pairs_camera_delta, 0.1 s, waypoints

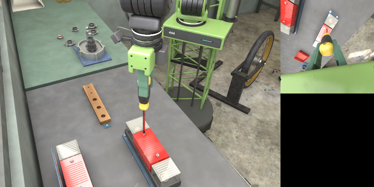R 14 -6 611, 0 77 64, 31 -61 73, 30. Base. Camera 1566, 0 -77 -64

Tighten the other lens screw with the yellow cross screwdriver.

position x=+0 y=+2 z=+0 rotation rx=+0.1 ry=+22.3 rz=+18.5 grip=-9 | base forward=+0 left=+0 turn_left=+0.0
